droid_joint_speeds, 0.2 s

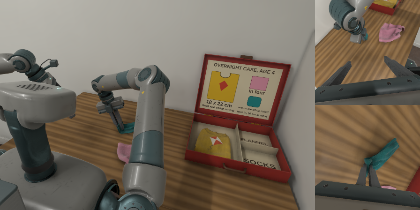R joints 121 -8 -120 79 -61 84 56, 596 57 24, 9 -32 -94, 27 -90 33, 9. L joints 146 65 -110 131 120 -68 14, 446 225 190, 32 -42 -85, -79 -62 1, 128. Torso joints 457. Base. Camera -207 -337 651, 85 21 -48, 27 -96 6

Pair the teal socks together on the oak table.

[-0.01, 0.31, 0.18, 0.16, 0.00, -0.16, -0.33, 0.97, 0.00, 0.01, 0.00, 0.00, 0.00, 0.00, -0.01, 0.00, 0.000, 0.000, 0.000, 0.00]
